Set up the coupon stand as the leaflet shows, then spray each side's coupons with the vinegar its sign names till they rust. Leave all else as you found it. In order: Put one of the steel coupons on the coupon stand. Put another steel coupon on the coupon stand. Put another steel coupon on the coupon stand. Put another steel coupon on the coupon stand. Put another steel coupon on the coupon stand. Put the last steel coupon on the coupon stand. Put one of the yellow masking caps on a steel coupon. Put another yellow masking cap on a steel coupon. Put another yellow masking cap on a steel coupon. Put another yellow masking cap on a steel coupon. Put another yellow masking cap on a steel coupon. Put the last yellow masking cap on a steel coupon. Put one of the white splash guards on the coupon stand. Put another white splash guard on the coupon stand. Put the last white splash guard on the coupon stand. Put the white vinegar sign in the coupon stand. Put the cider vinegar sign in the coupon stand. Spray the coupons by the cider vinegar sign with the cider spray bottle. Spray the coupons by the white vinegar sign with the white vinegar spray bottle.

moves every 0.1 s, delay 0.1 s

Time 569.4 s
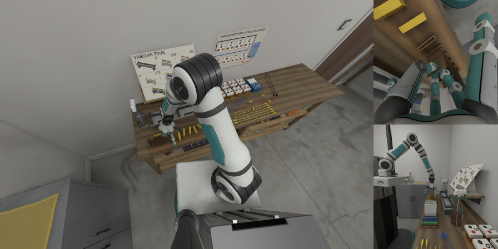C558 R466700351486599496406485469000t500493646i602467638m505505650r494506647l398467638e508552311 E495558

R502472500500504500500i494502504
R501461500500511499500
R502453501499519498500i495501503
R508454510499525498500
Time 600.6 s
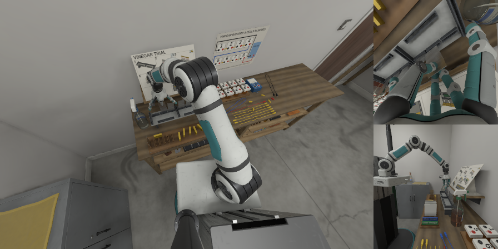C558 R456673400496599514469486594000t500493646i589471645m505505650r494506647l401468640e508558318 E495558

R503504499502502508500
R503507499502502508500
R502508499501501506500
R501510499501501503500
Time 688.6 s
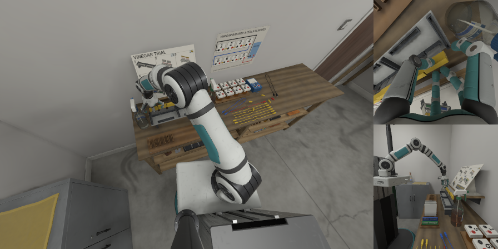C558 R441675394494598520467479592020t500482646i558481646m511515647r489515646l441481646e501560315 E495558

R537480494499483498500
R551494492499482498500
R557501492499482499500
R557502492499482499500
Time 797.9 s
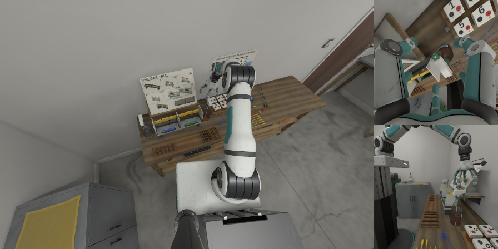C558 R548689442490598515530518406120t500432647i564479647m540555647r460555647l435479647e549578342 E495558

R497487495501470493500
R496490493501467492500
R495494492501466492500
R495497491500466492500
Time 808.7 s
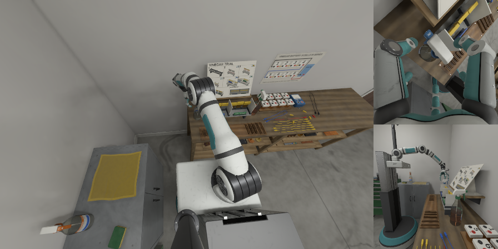C558 R520700433549586509500511401120t500432647i564479647m540555647r460555647l435479647e517592344 E495558

R520532503
R517526502500500500500
R513520501
R510515500
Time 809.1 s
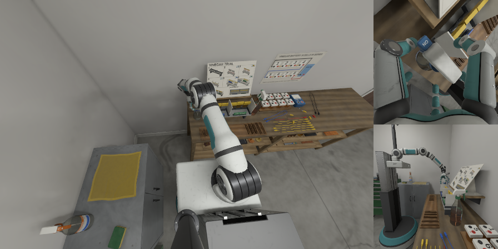C558 R527714434549587509500510401120t500432647i564479647m540555647r460555647l435479647e520602347 E495558

R507507500
hold
R501499499
hold
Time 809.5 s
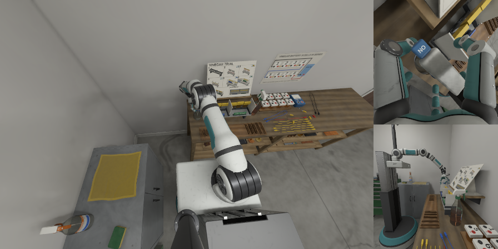C558 R529717435549586509500510401120t500432647i564479647m540555647r460555647l435479647e521605347 E495558

hold
hold
Rt500505500i497501500m498497500r502497500l503501500
Rt500506500i496501500m497496500r503496500l505501500
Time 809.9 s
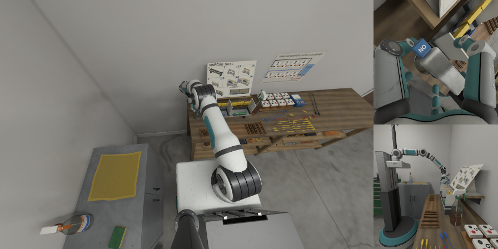C558 R529717435549586509500510401120t500432647i564479647m540555647r460555647l435479647e521605348 E495558

Ri496501500m497496500r503496500
Ri496501500m497496500r503496500l505501500
Ri496501500m497496500r503496500l505502500
Rt500501500i495501500m497496500r503496500l505502500
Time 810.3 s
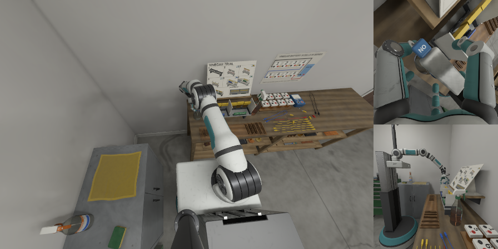C558 R529717435549586509500510401108t500438647i560480647m537550647r463550647l441481647e521605348 E495558

Rt500502500i495502500m497496500r503496500l505502500
Rt500503500i495502500m497496500r503496500l505502500
Rt500504500i495502500m497496500r503496500l505502500
Rt500505500i495502500m497496500r503496500l505501500
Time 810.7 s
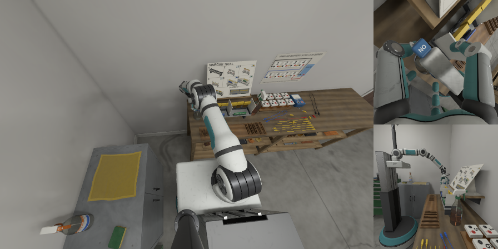C558 R529717435549586509500510401099t500440647i554482647m534546647r467546647l446483647e521605348 E495558

Rt500505500i495502500m497496500r503496500l505501500
Rt500505500i495501500m497496500r503496500l505501500
Rt500499500i495501500m497496500r503496500l505502500
Rt500498500i495501500m497496500r503496500l505502500
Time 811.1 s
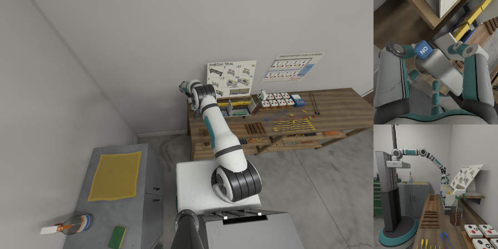C558 R529717435549586509500510401089t500445647i549484647m530541647r470541647l452484647e521605347 E495558

Ri495502500m497496500r503496500l505502500
Ri495502500m497496500r503496500l505502500
Ri495502500m497496500r503496500l505502500
Ri495502500m497496500r503496500l505502500
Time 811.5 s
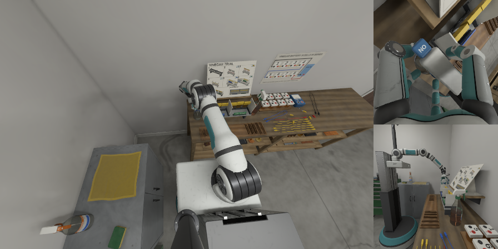C558 R529717435549586509500510401083t500442647i543486647m527537647r473537647l458486647e521605347 E495558

Ri495502500m497496500r503496500l505501500
Ri495502500m497496500r503496500l505501500
Ri495502500m497496500r503496500l505501500
Ri495502500m497496500r503496500l505502500
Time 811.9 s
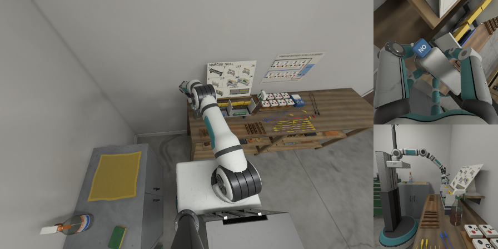C558 R529717435549586509500510401075t500442647i538488647m524532647r476532647l463488647e521605347 E495558

Ri495501500m497496500r503496500l505502500
Ri495501500m497496500r503496500l505502500
Ri495501500m497496500r503496500l505502500
Ri495502500m497496500r503496500l505502500
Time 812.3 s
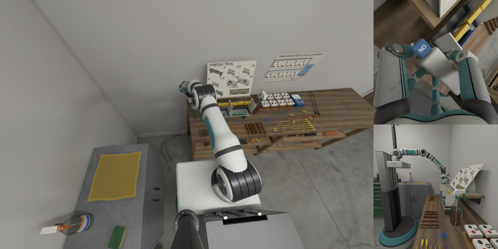C558 R529717435549586509500510401068t500442647i532490647m521528647r480528647l469490647e521605348 E495558

Ri495502500m500501500r503496500l505502500
Ri495502500r503496500l505501500
Ri495502500m501501500r503496500l505501500
Ri499500500r503496500l505501500
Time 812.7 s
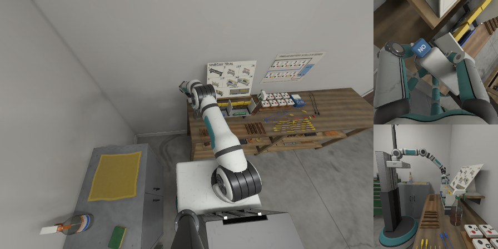C558 R529717435549586509500510401065t500442647i527491647m520528647r483523647l474492647e521605348 E495558

Rr503496500l503501500
Rr503496500l500500499
Ri499500499r503496500l500500499
Rt500501500i496501499m499498499r501499499l503501499
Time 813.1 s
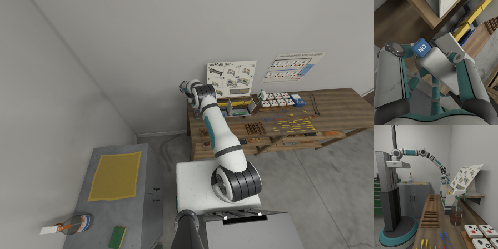C558 R529717435549587509500510401062t500442647i528491648m521528647r486519647l476492647e521605348 E495558

Rt500505500i491503497m496494498r504495497l508503498
Rt500509499i487504494m493490495r506491494l512504495
Rt500510499i485504494m492490496r507490494l513504494
Ri485504493m494492497r507490494l513504493
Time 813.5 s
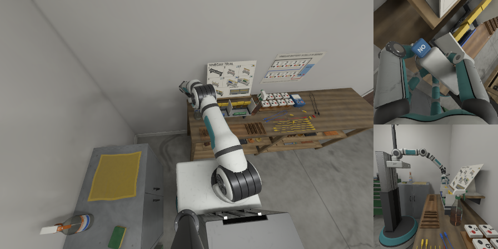C558 R529717435549587509500510401056t500444647i527492647m518525645r487518646l478493647e521605348 E495558

Rm497494499
Ri486504494m498495499r506491495
hold
hold
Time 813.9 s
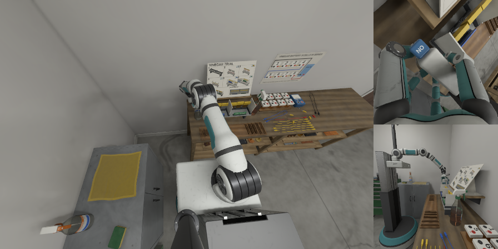C558 R529717435549587509500510401055t500444647i527491647m517524645r488518645l480493645e521604348 E495558

Rm497494498r504491496l509504496
hold
R502494498
R502484498
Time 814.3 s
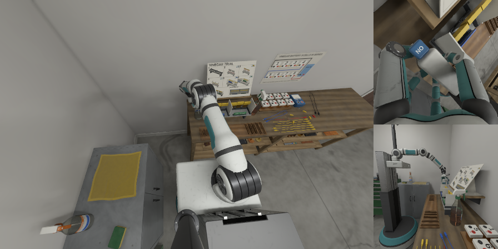C558 R529716435549587509500510401055t500444647i527491647m517524645r488517645l480493645e521604348 E495558

R501469499i485505493m499493498r504492496l509503496
R500456499500501500500
R501448497500502500500m500493498l508501497
R503446493500502499500
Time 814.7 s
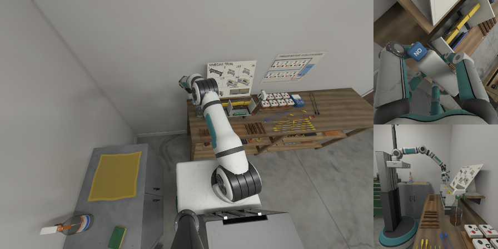C559 R529703434549587509499510401054t500444647i526492647m516524645r488516645l481494645e522596346 E495558

R506453482
R509465468500502500500t500509498i486504493m501493499r503494497
R512478457
R513489451499502499500
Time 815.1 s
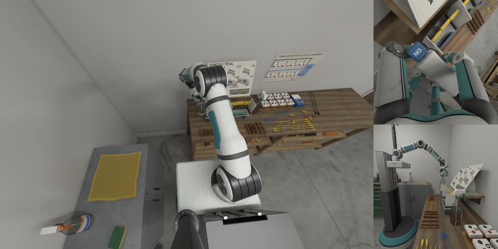C559 R531686425549587508497511401054t500444647i526491647m517524645r488516645l481494645e523577339 E495558

R514496449499502499500
R514499450
R516498451500502500500
R519498451
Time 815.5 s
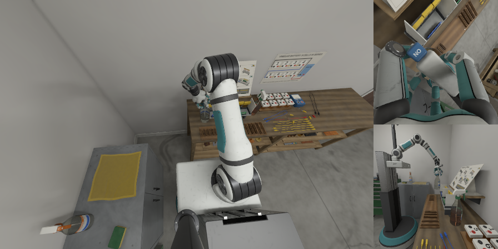C558 R537685404550586507495511401054t500444646i526491647m517524645r488516645l481494645e526561329 E495558

R524498453499502500500t500510499i485505493m501492498r503495498l507500497
R529499455499502500500
R533499459
R536498462500502500500
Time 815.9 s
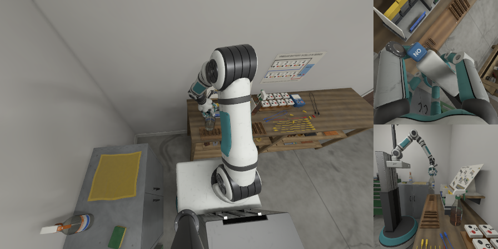C558 R547685384550587506493511401054t500444646i526491647m518524645r488516646l481494645e530551320 E495558

R539498465500502500500
R540498466500502500500
R541499467
R541501467499502500500
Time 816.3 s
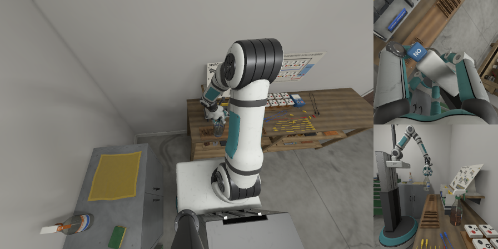C558 R563684370549587505490511401054t500445647i526491647m518524645r488516646l481494645e538544313 E495558

R539508469498502500500r502496497l507499497
R536518473497502500500
R528531482495502500500
R518542492492501500500r502497498
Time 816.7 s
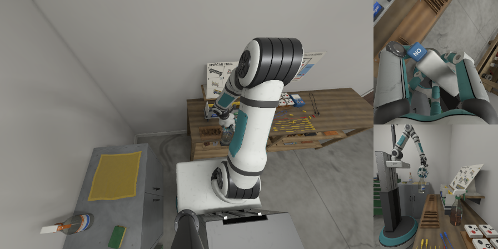C558 R579690358549587500488507401054t500445647i526491647m518524645r488516645l481494645e545543312 E495558

R508548501491501500500
R502549506492502500500
R500549507492502501500
R499548506492501501500
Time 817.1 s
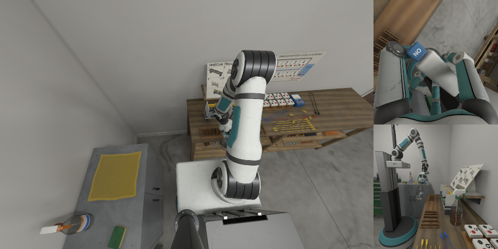C558 R582712358548587488485495401054t500445647i526491647m518524645r488516645l481494645e549558329 E495558

R500542505493501501500
R500530504495501500500
R500517502497500500500
R499507501
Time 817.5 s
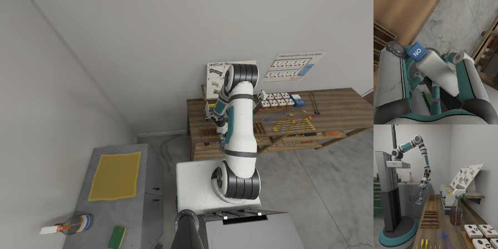C558 R582728360547586479483485403054t500445647i526491647m518524645r488516645l481493645e550576341 E495558

R500502500i484505492m500493498r502497499l507498497
hold
hold
R500498499
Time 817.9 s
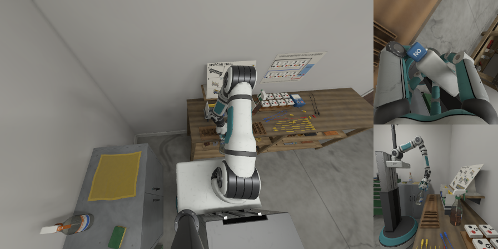C558 R582730360547586479484485402053t500445647i526491647m517524645r488516645l481493645e550579343 E495558

hold
hold
hold
hold
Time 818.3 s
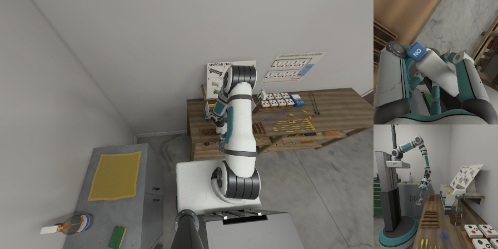C558 R582730360547586479484485402053t500445647i526491647m517524645r488516645l481493645e550578343 E495558

hold
R498498503499502500500
R497497507499504500500
R497497507499504500500
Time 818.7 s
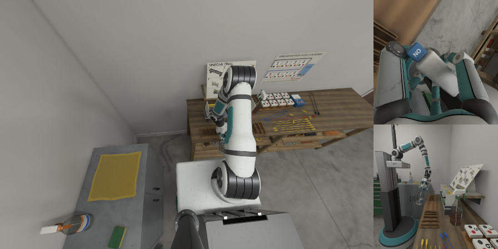C558 R581729361546586477482484403053t500445647i526491647m517524645r488516645l481493645e550579343 E495558

R499498503
hold
R501498499
hold
